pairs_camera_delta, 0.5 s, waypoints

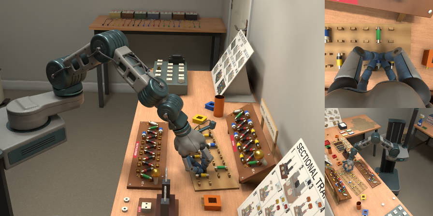R 141 204 1329, 44 79 44, -55 62 -56, 11, tips 0 -10 151, 7 0 150, 0 19 156, -20 0 156. Base. Camera 794, 1 -90 -44

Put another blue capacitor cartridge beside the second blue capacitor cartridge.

position x=+1 y=-23 z=-11 grip=-11 thumb thumb_x=+0 thumb_y=+11 thumb_z=-7 index index_x=-19 index_y=+0 index_z=-14 middle middle_x=+0 middle_y=-33 middle_z=-22 ring ring_x=+34 ring_y=+0 ring_z=-23 | base forward=+0 left=+0 turn_left=+0.0
